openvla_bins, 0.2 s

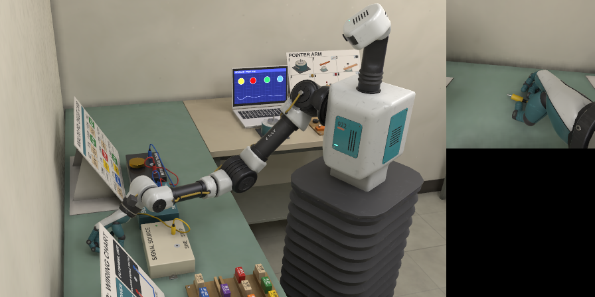R -349 316 1460, -3 100 -4, -100 -3 -1, 13, tips 17 27 106, 17 67 108, 7 43 74, -10 40 66, -21 39 60. Base. Camera 977, 4 -89 -46

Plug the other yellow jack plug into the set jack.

127 134 131 128 128 128 34 128 128 128 128 128 128 128 128 128 128 128 128 128 128 128 128 128 128
